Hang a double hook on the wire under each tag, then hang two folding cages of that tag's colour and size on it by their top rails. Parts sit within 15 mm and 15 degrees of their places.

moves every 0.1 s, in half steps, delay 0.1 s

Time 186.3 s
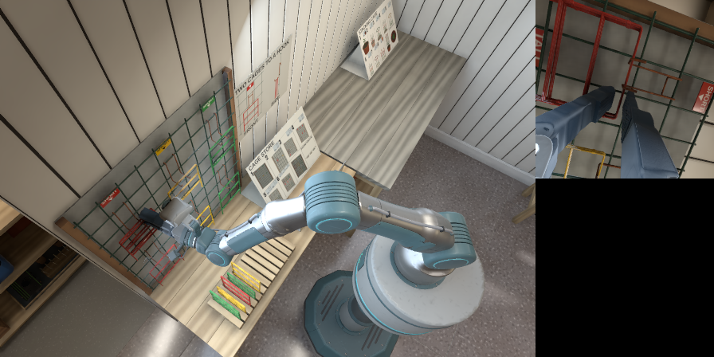C560 R418728354408500539500400500017e541657328

R523488486
R544480472
R565472459
R573476457500498500507
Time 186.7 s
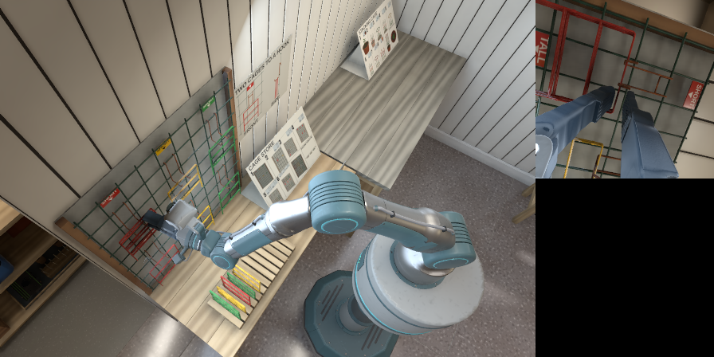C560 R425725349408500539500400500017e545651326

R576498465500488500500
R571524477500478498500
R562548495500470498500
R550558503500466498500
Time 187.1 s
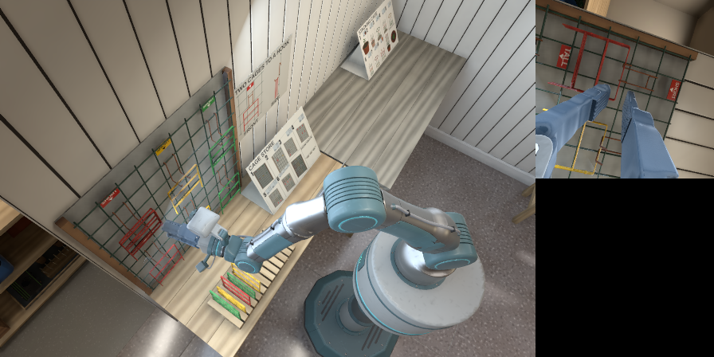C560 R438728343404501527499400499024e549646327

R547568509500464498500
R548568507500464498500
R550568507500464498500
R550568507499462496500
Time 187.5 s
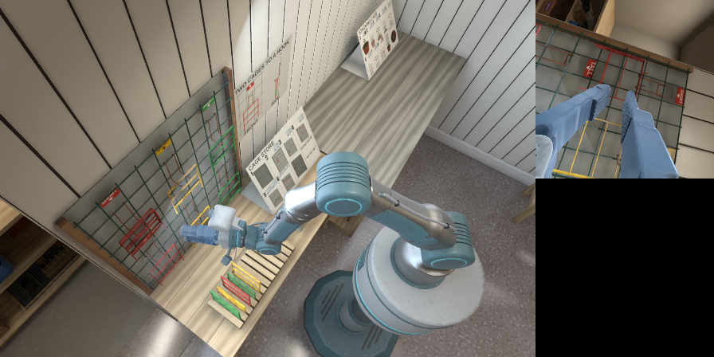C560 R447742345400502503498400499024e545652338

R550570507499462496500
R551570507500462498500
R553570508500460498500
R553570508500460498500
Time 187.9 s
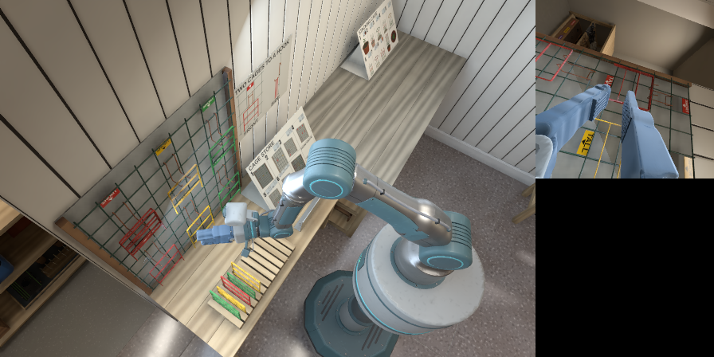C560 R457756346403504478496400498024e542661354

R555572510500460498500
R555574508500460498500
R555574508499458496500
R557572509499458496500
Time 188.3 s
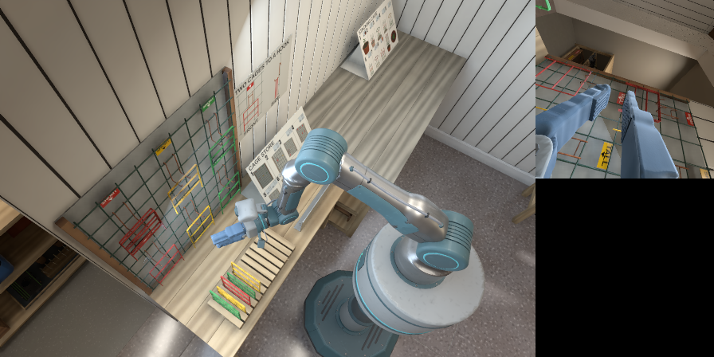C560 R467771348412506453495400496024e541674370

R559572511501460496500
R559574509500460498500
R555574508500460498500
R553574508501460496500
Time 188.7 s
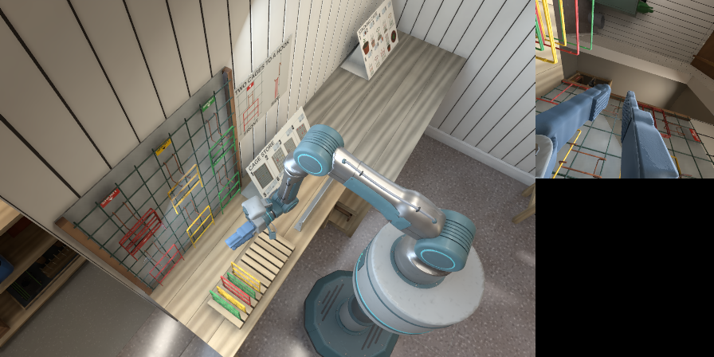C560 R478786349428507431495400495024e542689383

R550574505503460496500
R547574500503460496500
R536570492500462498500
R525564488500466498500
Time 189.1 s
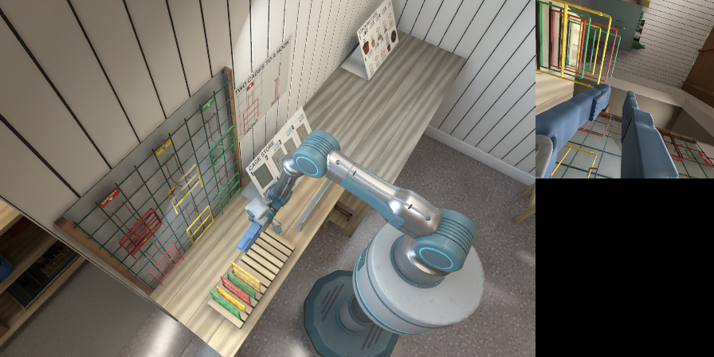C560 R487802350450509414494400493024e543705388

R513552484500472498500
R505538485502480498500
R502520490502488498500
hold
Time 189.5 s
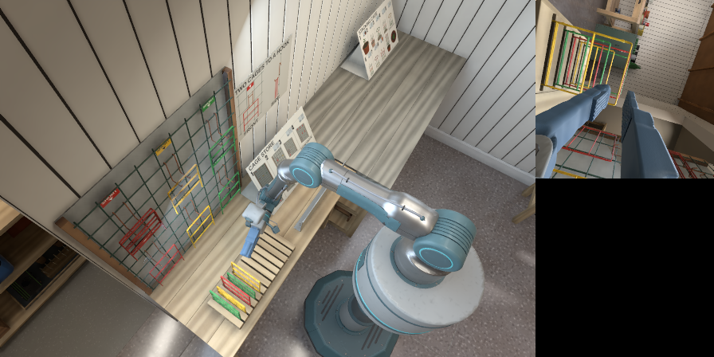C560 R488810348464510407494401491024e542716387

R502498498500500500500
hold
hold
hold
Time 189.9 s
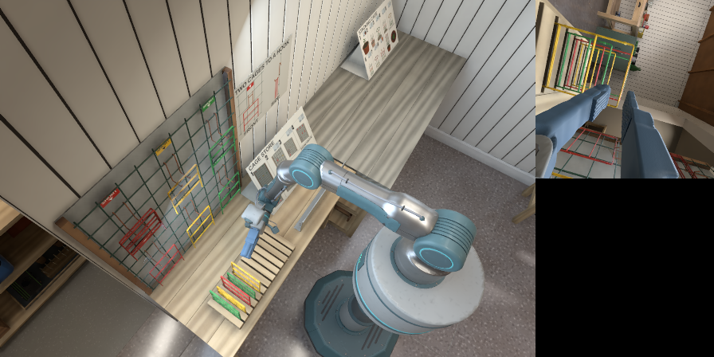C560 R488810348464510407494401491024e542716387

hold
R500498498
hold
R500498498
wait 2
R489498482
R476500463
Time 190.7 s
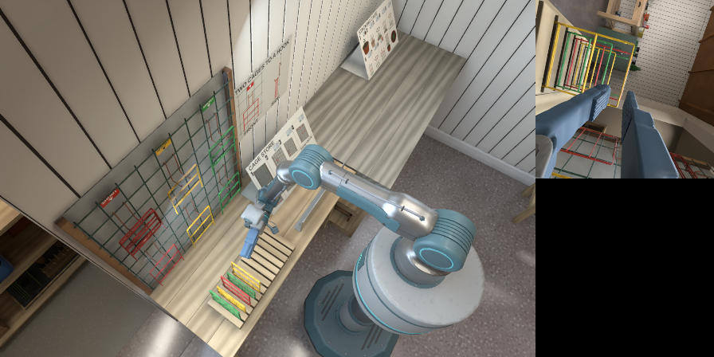C560 R488811347464510407494401491024e541716386

R472502454
R475502459
R480502468
R481502470500502500476
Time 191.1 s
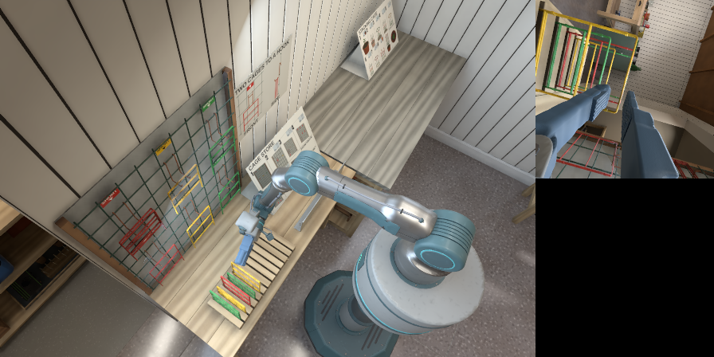C560 R482811339464510407494401491024e537718380

R489504482
R498504491
hold
hold
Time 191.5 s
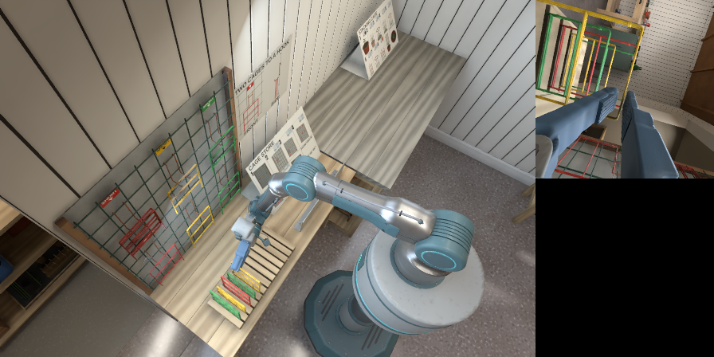C560 R480813336463510408494401491002e536719378

R504498501
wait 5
R504496501
hold
hold
